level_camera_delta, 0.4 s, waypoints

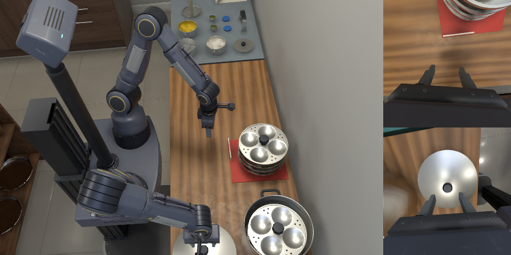R -47 1155 345, 0 100 0, -100 0 1, 58. L -10 1155 820, 0 100 0, -16 0 -99, 60. Base. Camera 1276, -6 81 58, 100 7 0

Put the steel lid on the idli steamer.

R499572497500499500500 L500500500 B500500500
